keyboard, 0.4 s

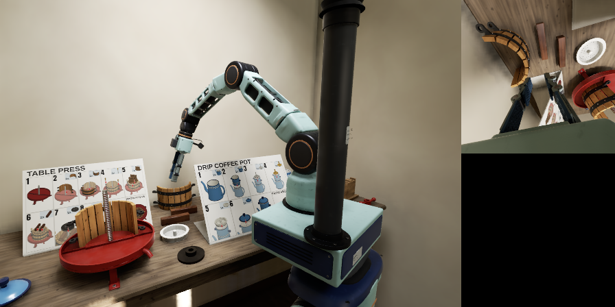R -265 300 1051, -31 95 -11, 44 4 -90, 34. Base. Camera 481, 0 19 98, 100 1 0

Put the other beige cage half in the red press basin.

> d21 f14 w39 k3 e4 j2
